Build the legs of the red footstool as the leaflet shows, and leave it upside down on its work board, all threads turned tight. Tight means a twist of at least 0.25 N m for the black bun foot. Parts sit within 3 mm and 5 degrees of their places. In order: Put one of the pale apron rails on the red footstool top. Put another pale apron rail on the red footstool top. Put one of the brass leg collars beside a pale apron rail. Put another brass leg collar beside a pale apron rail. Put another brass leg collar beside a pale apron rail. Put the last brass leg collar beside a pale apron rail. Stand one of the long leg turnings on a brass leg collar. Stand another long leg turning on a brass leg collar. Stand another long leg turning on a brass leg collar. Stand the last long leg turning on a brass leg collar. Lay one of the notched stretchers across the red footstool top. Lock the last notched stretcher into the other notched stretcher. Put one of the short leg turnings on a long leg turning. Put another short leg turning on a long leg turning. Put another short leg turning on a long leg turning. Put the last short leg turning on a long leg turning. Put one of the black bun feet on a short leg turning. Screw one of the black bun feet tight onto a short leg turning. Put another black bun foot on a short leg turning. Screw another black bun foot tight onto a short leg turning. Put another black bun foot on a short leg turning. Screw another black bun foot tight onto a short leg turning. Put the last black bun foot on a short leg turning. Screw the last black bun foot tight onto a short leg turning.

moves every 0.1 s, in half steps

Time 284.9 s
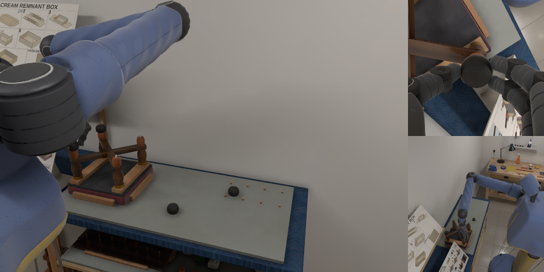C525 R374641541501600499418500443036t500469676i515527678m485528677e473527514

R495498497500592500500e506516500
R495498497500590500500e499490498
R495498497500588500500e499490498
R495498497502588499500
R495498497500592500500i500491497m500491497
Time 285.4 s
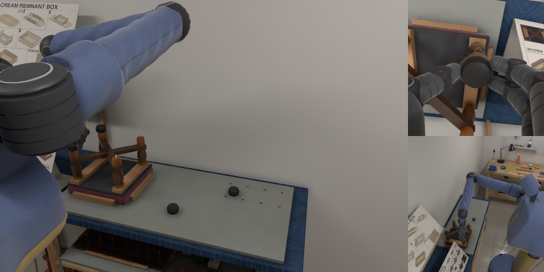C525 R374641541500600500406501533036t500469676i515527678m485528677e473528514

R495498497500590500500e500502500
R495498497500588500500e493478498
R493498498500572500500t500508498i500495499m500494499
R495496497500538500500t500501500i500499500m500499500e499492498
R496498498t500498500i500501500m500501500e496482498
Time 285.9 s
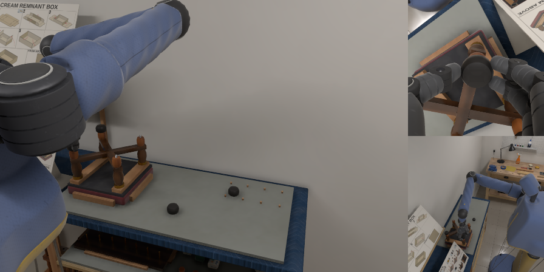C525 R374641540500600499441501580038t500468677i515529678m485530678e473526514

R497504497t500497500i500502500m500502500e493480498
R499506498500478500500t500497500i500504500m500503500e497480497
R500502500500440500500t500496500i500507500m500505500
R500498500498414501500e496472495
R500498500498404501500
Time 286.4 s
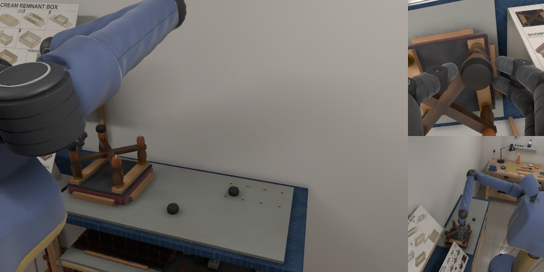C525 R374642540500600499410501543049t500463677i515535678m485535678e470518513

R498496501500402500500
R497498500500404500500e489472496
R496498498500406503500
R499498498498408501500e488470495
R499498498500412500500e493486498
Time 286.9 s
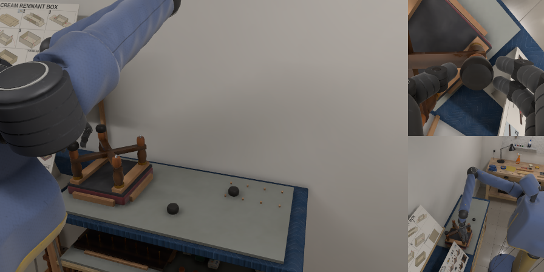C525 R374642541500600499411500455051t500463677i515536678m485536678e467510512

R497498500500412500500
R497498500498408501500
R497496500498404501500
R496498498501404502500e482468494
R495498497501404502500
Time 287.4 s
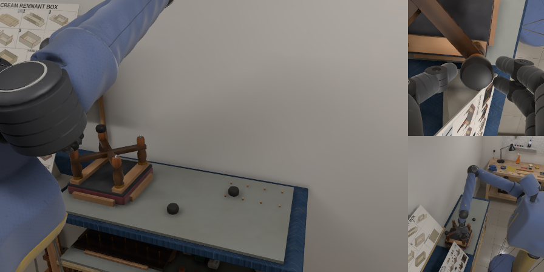C525 R374642541500600500481500402051t500463677i515536678m485536678e463503511

R496498498500402500500e478466493
R497498500498404501500
R497498500498404501500
R497498497498404501500e475466493
R497498497500404500500
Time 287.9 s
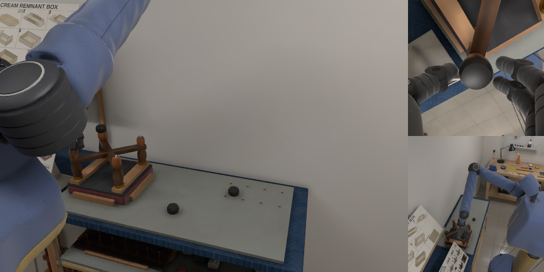C525 R374642541501600499567499426051t500463677i515536678m485536678e456494508

R497496497501404502500
R496496498500402503500e475470490
R499498498498404501500
R499498498500404500500
R497498497498406501500t500504500i500496500m500497500e470472489
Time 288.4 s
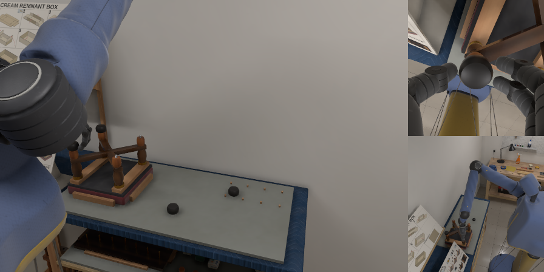C525 R374642541500600500599500510050t500463677i515536678m485536678e448484505

R497496497498422501500t500511500i500489500m500489500
R497498497500444500500t500504499i500497500m500498500
R499498498501468502500t500508498i500495499m500495499
Rt500513495i500492497m500493497
R500498500500498500500t500514496i500490497m500491498
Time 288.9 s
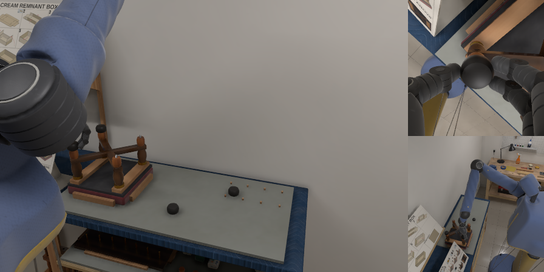C525 R373642540500600500589500545037t500469676i515529677m485529677e444480503

Rt500516495i500489497m500490498
R499496498
hold
R499496498500508500500
R499496498500542500500
R499498498500580500500e526528512
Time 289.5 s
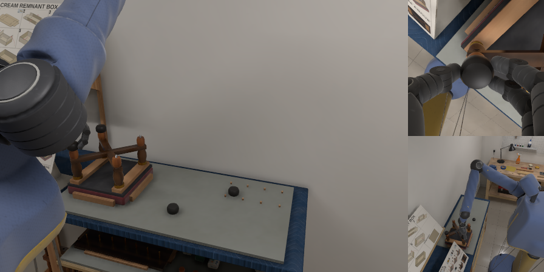C525 R373642540500600500594500533037t500469676i515529677m485528677e446481504

R499496498502594499500
R499496498500598497500
R499498498499598498500
R500496500500598500500
R500496500502596499500e528536510
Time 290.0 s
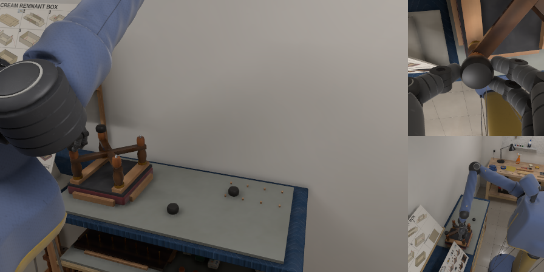C525 R373642541499600499583500444037t500469676i515529677m485528677e455491507

R499498498500596497500
R499496498500598497500
R500496497502598499500e526538509
R500498497502596499500
R500496497499596498500e521536509
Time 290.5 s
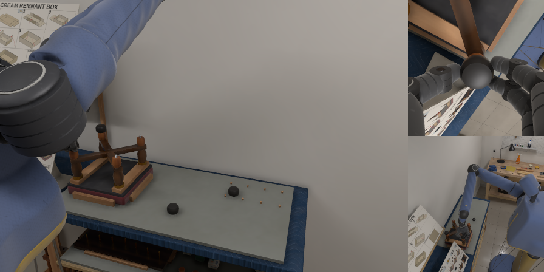C525 R374642541500600500504500400036t500469676i515529677m485528677e462501510

R500496497499598498500
R499498496502598499500
R499496496502596499500e514534507
R499496496499596498500
R496496495499596498500
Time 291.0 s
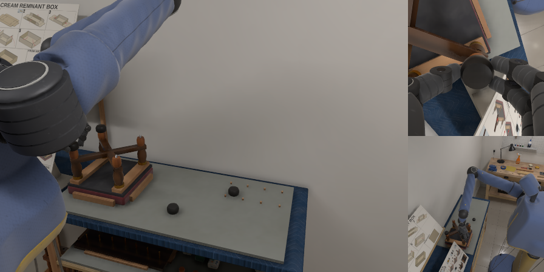C525 R374642541499600499422499438036t500470676i515529677m485528677e468510511

R496496495500598497500e511534506
R496496495502598499500
R496496495502596499500e510532505
R496496495499594498500
R496496495499592498500e507532505
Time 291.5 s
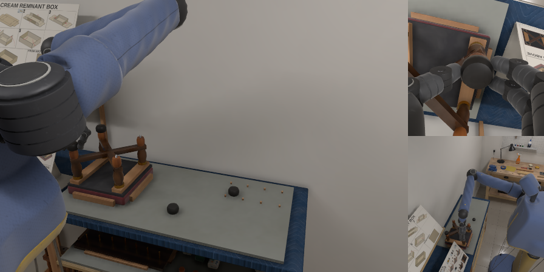C525 R374642541499600500403500525036t500470676i515529677m485528677e472519513

R495496497502592499500
R495496497502592499500t500514496m500490497e508528503
R495496497499570498500t500507499i500495499m500495499e500512503
R495496497499534498500t500499500i500501500m500501500e493492501
R497496497t500499500i500502500m500502500e493480498
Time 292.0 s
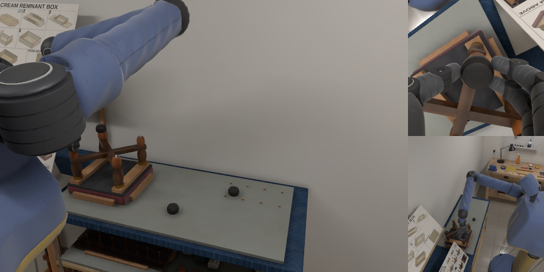C525 R374642540500600500441500581038t500469677i515529678m485529678e472523513

R499498498500498500500t500498500i500503500m500503500e495476497
R500498500500470500500t500497500i500503500m500503500e496476495
R500498500500432500500t500496500i500503500m500503500
R500498500500408500500e493472495
R499498498498402501500i500502500m500502500
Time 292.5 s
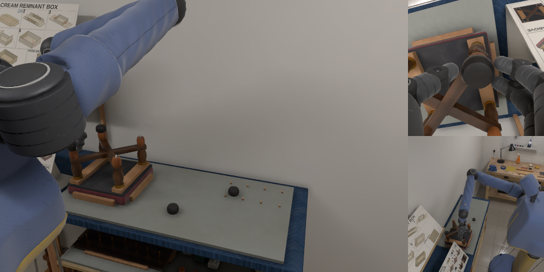C525 R375642541500600500412500548047t500464677i515534678m485534678e470515512

R496496498498406501500t500499500i500502500m500502500e486470496
R497498500500412500500t500499500
R497498500501412502500e497488497
R497498500500410503500
R499498498500406500500m500501500
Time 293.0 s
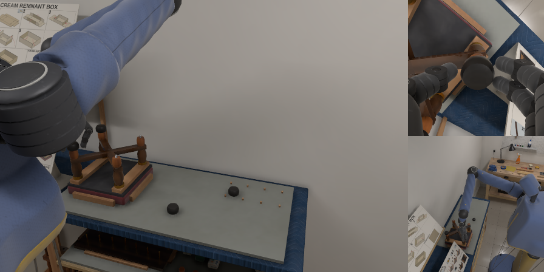C525 R375642541499600499407499463050t500463677i515535678m485535678e467509511

R497498500500404500500
R497498500500404500500e482470494
R496496498500404500500
R496496498500402500500e479468494
R497498500498402501500
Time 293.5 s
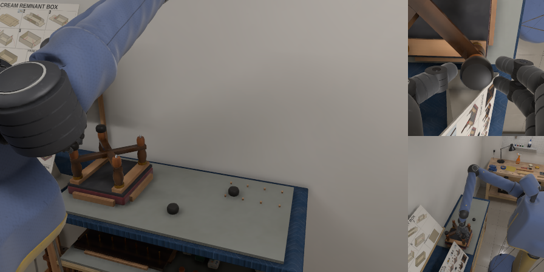C525 R374642541500600499475499403050t500463677i515536678m485536678e461500509

R497498500498404501500e478468493
R496498498501404502500
R496496498501404502500e474466491
R499498498500404500500
R499498498498404501500e471468491
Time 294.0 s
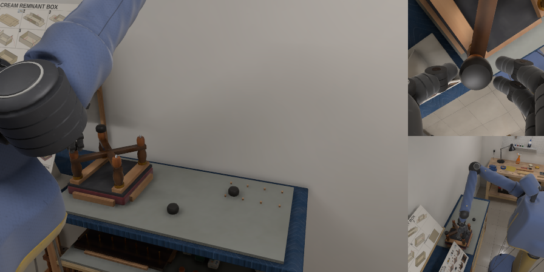C525 R374642541500600500563500423050t500463677i515536678m485536678e454490507

R497498497498404501500
R497496500501404502500
R497498497501404502500e468472491
R497498497498402501500
R497496497498408501500t500506500i500495500m500495500
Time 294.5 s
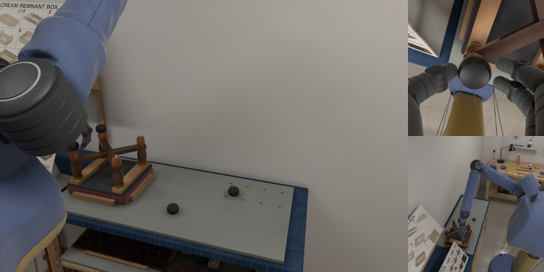C525 R374642541500600499600500505050t500463677i515536678m485536678e445480504

R497496497500426500500t500508500i500493500m500493500e501504502
R497498497500448500500t500504499i500497500m500497500
R500500500500474500500t500508497i500496499m500496499
R502498499500492500500t500513496i500493498m500492498
R500498497t500514496i500493498
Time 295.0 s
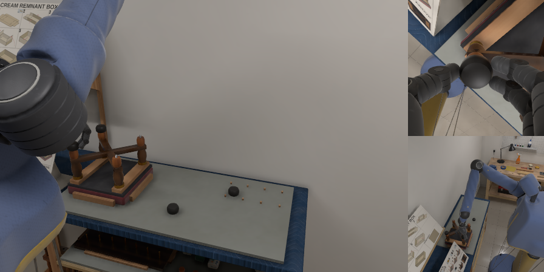C525 R374642541500600499589500545040t500467676i515529677m485530677e444479503

Rt500516496i500491498m500491498
Rt500516496i500490498
hold
R502498499500514500500
R502498499502550499500
R500498500500584497500t500516495
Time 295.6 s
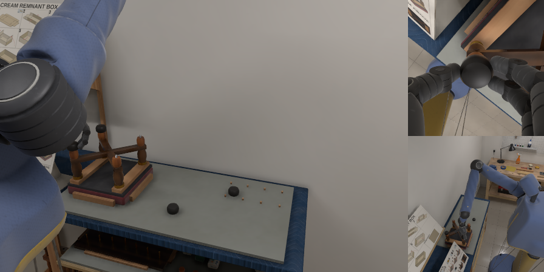C525 R374642541500600500595500531036t500469676i515528677m485528677e446481504

R500498500500598497500
R503498500502600499500
R503498500502600499500e532538512
R503498500500600497500
R500498500500600497500
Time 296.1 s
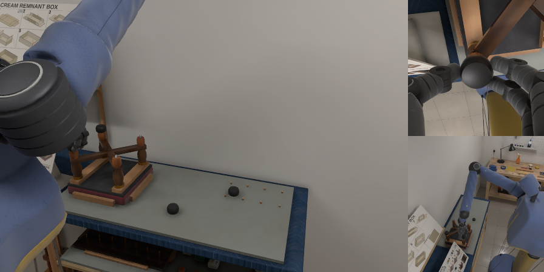C525 R374642541500600499582500442036t500469676i515528677m485528677e455491508

R500498500500600497500e526538512
R503498500500600497500
R502498499500600497500e526538509
R502498499500600497500
R502498499500598497500e521538509
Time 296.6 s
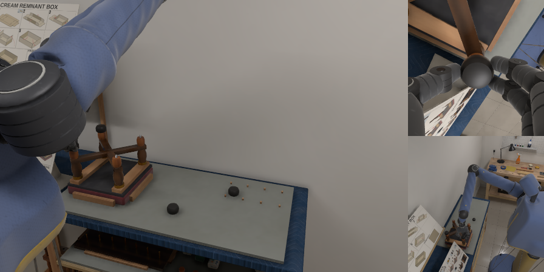C525 R374642541500600499501499400036t500469676i515528678m485528677e462502510

R503498497500598497500
R502498496500600497500e522538507
R500498497502600499500
R500498497500600497500e518536506
R500498497500600497500
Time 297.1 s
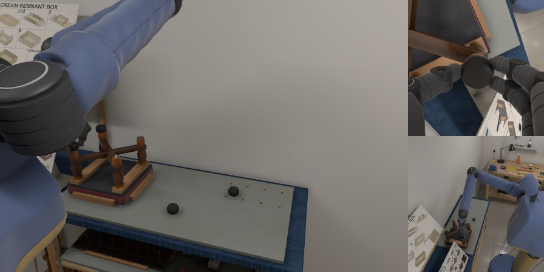C525 R374642541499600499420499440036t500470676i515529678m485529677e468511512

R499498496500598497500e515534505
R499498496500598497500
R499498496500598497500
R497498497500596497500t500513496i500488497m500489498e511532504
R497498497500594497500
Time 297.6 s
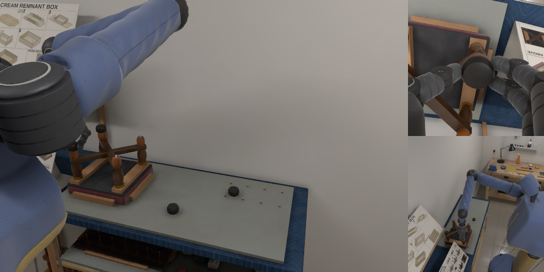C525 R375642541499600499404500529036t500470676i515529678m485529677e472520513

R497498497500594497500e508528503
R496498498500590497500t500512496i500490497m500491498
R496498498500562497500t500505499i500496499m500496499e500510503
R499498498500528500500t500499500i500501500m500501500e496488498
R499498498500506500500t500498500i500502500m500502500e490478498
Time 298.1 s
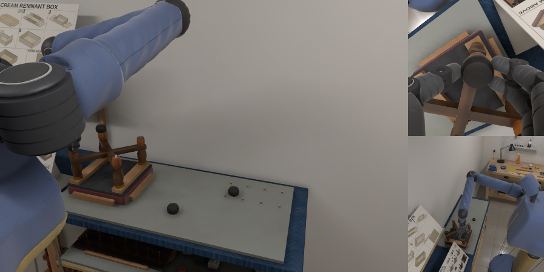C525 R374642540499600500441500581038t500469676i515530678m485529678e473523513

R500498500499494498500t500497500i500503500m500503500e493478498
R500500500500462500500t500496500i500504500m500504500e495476497
R499500498500424500500t500496500i500505500m500504500
R497496500498406501500t500497500i500503500m500504500e489470496
R497498500498404501500t500498500
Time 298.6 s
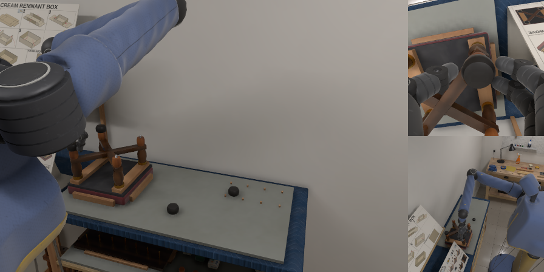C525 R375643541500600499410500545049t500464676i515536678m485535678e470515512

R497498500501406502500e486472496
R499498498501410502500
R497496500498412501500e496490498
R497498500498410501500
R497498500500406500500
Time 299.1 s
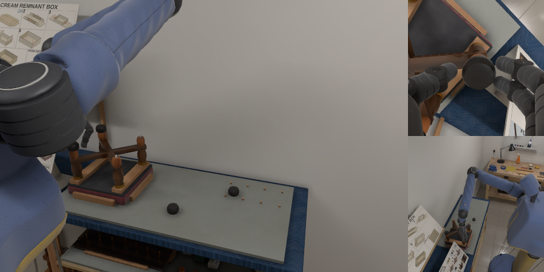C525 R375643541499600498409499459051t500463676i515536678m485536678e467509511

R496498498501404502500
R496498498501402502500e482468494
R499496498500404500500
R497498497498404501500e476466494
R496498498498402501500
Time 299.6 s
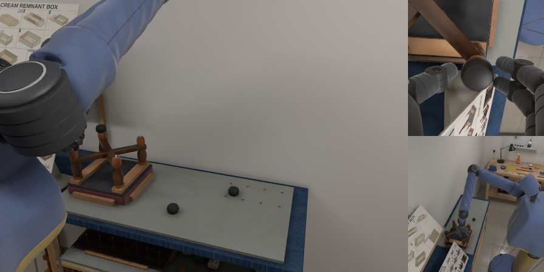C525 R375643541500600499479499402051t500463676i515536678m485536678e461500510

R497498500501404502500
R497498500501404502500e475470493
R496496498498404501500
R496496498498402501500e471468491
R497498497501402502500
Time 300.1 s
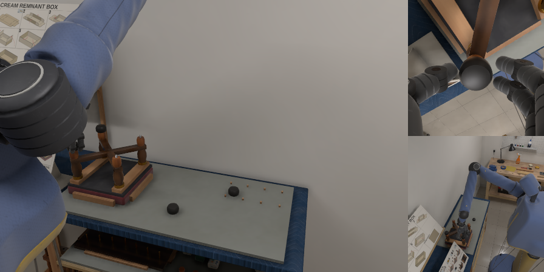C525 R374643541500600499566499425051t500463676i515536678m485536678e454490507

R497498497501404502500
R499496498498404501500e468468491
R497498497498402501500
R496498498500404503500
R497498497500414503500i500493500m500493500
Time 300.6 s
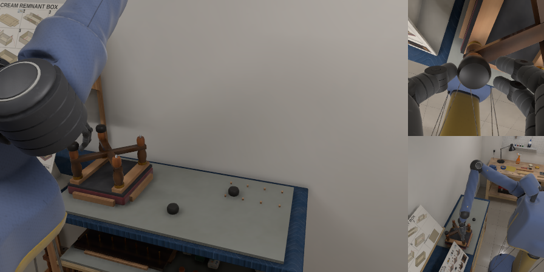C525 R374643541500600499600500508051t500463676i515536678m485536678e445481504

R499496498500430500500t500501500i500499500m500499500e501504502
R499498498500452500500t500506499i500497500m500497500
R499500498500478500500t500513497i500493498m500493498
R499498498500494500500t500517495i500489497m500489497
Rt500516496m500491498
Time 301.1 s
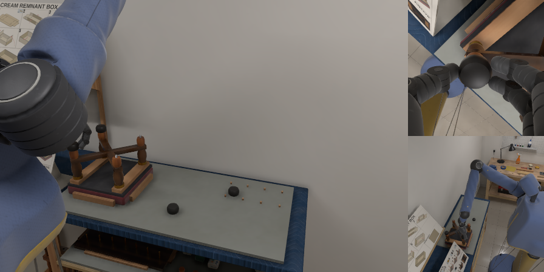C525 R374643541500600499589500545038t500467676i515528676m485528676e445480504

Rt500516496i500492499m500493499
Rm500493499
hold
R502498499502520499500i500492498
R502498499502558499500
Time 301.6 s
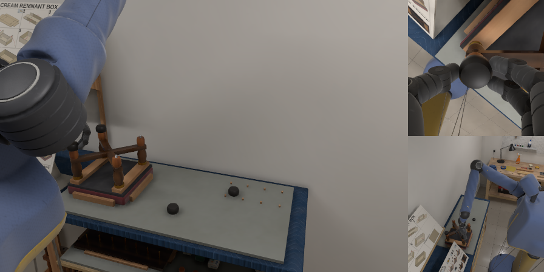C525 R374643541500600500594500535037t500468676i515527677m485527677e445481504

R500498500499588498500
R501498502499598498500
R501498502502600499500e535538512
R501498502502600499500
R501498502500602497500
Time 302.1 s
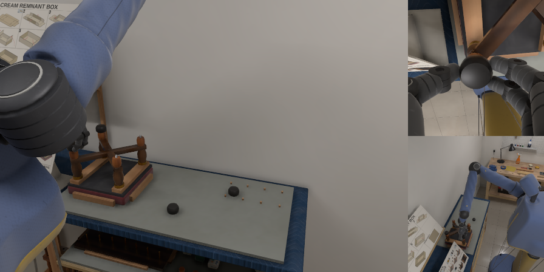C525 R374643541500600499585500447037t500468676i515527677m485527677e455491507

R501498502500600497500e528536510
R501498502500600497500
R503498500500600497500
R503498500502600499500e528538508
R503498500502600499500m500491498
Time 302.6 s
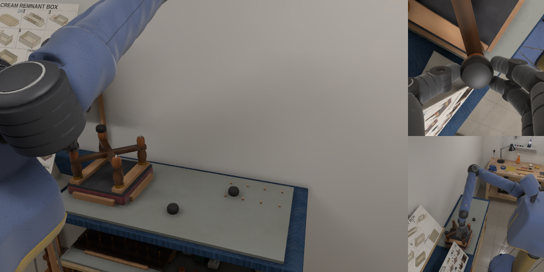C525 R374643541499600499507499400037t500469676i515528677m485528677e462500510

R504498499500600497500
R504498499500600497500e522538507
R503498497500600497500
R503498497500600497500e521536506
R503498497500600497500
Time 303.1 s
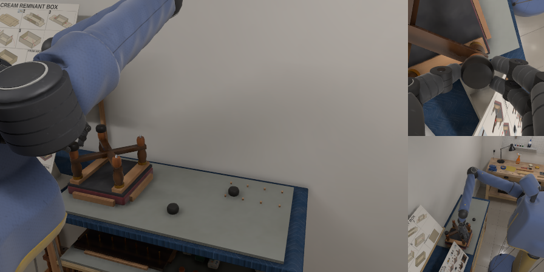C525 R374643541499600499424499435037t500470676i515529678m485529678e468510511

R502498496500600497500i500489497m500489497e518536506
R500498497500598497500
R500498497500596497500e514532504
R500498497502596499500
R500498497500596497500e511532504
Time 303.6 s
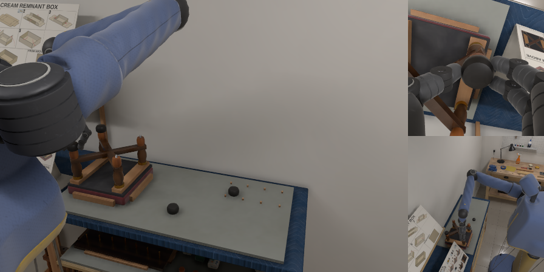C525 R375643541499600500402499521036t500470676i515529678m485529677e473520512

R500498497500594497500
R499498498500594497500e508526503
R499498498499590498500t500510497i500491497m500491497
R499498498499562498500t500504499i500496499m500497499e501510502
R500498500500526497500t500499500i500501500m500501500e494486500
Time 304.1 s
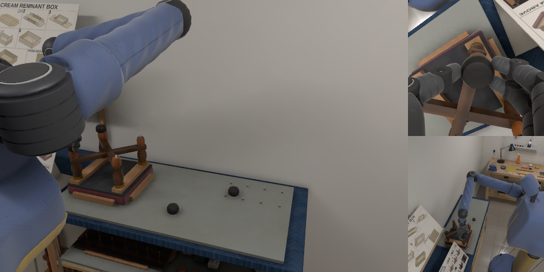C525 R375643540499600500440500580038t500469676i515530677m485529677e474525513

Rt500498500i500502500m500502500e492476499
R499498498500494500500t500497500i500503500m500503500e490476498
R499498498500460500500t500496500i500503500m500504500e489466496
R499498498500422500500i500503500
R497498500498406501500e492474497
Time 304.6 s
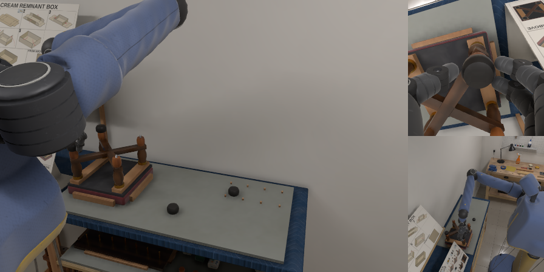C525 R375643541499600500419500559046t500465676i515534678m485534677e471518512

R500498500498404501500t500499500m500502500
R497496500501404502500t500498500e488468495
R497498500501404502500i500501500
R496498498500406500500
R497498500500412500500e494492500
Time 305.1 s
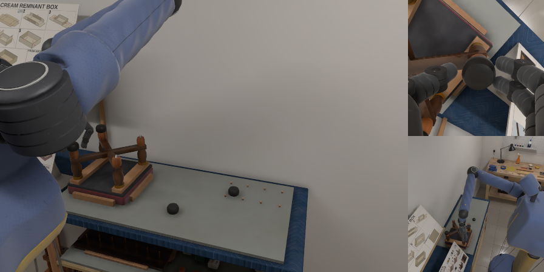C525 R375643541500600499407499463050t500463676i515536678m485535677e468509511

R497498500498414501500
R499498498498408501500
R497498500501404502500e482468494
R496496498501404502500
R496496498500404500500
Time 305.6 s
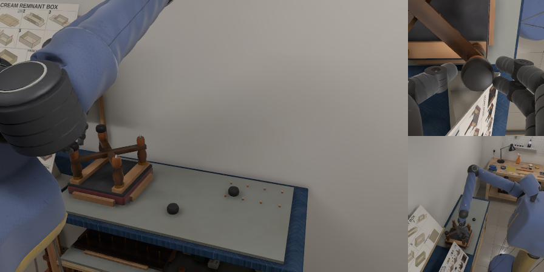C525 R375643541499600499471499404050t500463676i515536678m485535677e464502510

R496498498500404500500e476468494
R499500498498402501500
R497496500500404503500e477466491
R496496498501404502500
R497496497501404502500
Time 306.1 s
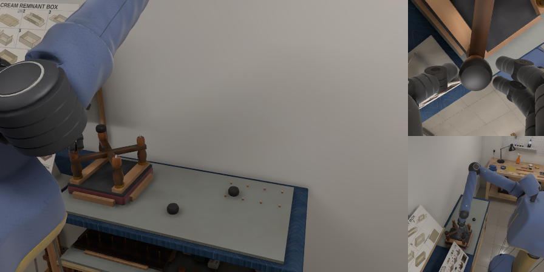C525 R374643541500600499552499415050t500463676i515536678m485535677e456492508

R497498497500402500500e471468491
R496498498500402500500
R496498498498404501500e468468491
R499498498500404503500
R499498498501404502500
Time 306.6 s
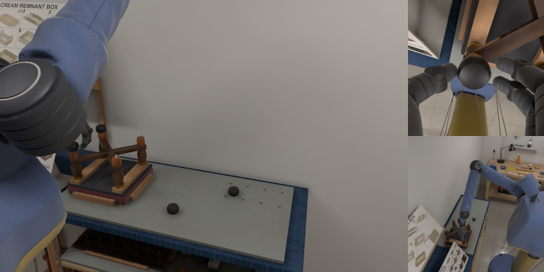C525 R374643541500600499600500501051t500463676i515536678m485535677e447483505

R497498497500414500500t500508500i500492500m500493500e482486494
R497496497500432500500t500501500i500499500m500500501e504506502
R499498498498456501500t500504499i500497500m500498500
R500500497498480501500t500509497i500495498m500495498
R499498498500494500500t500514496i500491497m500491497
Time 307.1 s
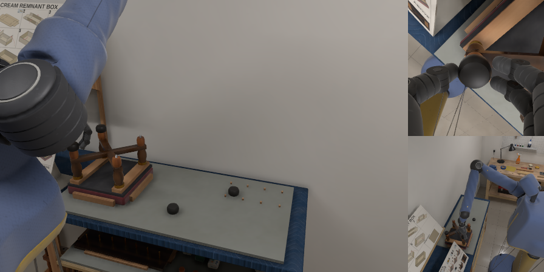C525 R374643541500600499589501545041t500466676i515529677m485530677e446481504

Ri500493498
Rt500515496i500493499m500492499
Rt500515496i500492499
Rt500515496
R502496499502524499500
R502498499502562499500t500516496
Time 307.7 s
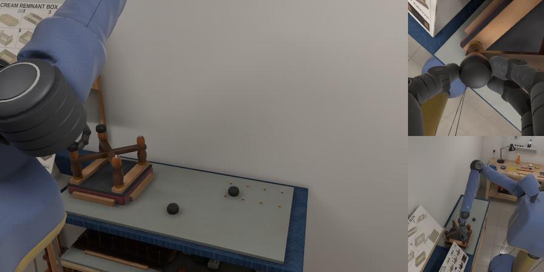C525 R374643541500600500592500539037t500467676i515527677m485526676e446482504

R500498500500590500500
R501498502500600500500
R501498502500600497500e530536513
R501498502500600497500
R501498502500600497500
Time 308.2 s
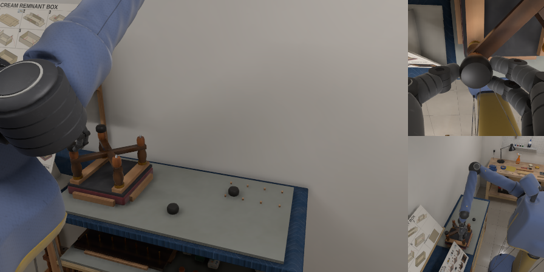C525 R374643541500600499588500453037t500468676i515527677m485527677e455491508

R503498500500600497500e528538510
R504498502500600497500
R504498502500600497500
R503498500502600496500e523538509
R504498499502600496500t500513496i500491497m500491497
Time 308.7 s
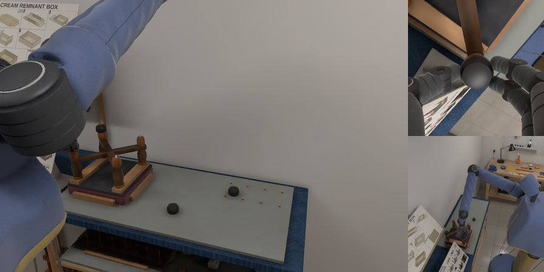C525 R374643541500600499514499401037t500469676i515528677m485528677e462501510

R504498499502600499500e524536506
R504498499502600499500
R503498497500600497500
R503498497500600497500e517540507
R503498497500600497500
